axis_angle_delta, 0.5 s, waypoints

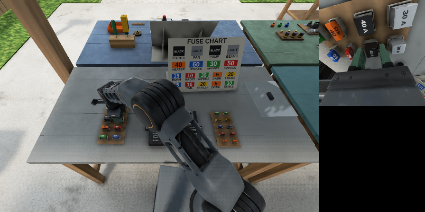R 395 438 47, 1 1 -100, 99 14 1, 38. Base. Head 8 54. Camera 13 177 703, 58 8 -81, 14 -99 0

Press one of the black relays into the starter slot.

position: 0.0 0.1 -0.9; rotation: 0.77 -0.49 -0.41 0.1; gripper: 0.0
base: 0.0 0.0 0.0
head: -0.1 0.0
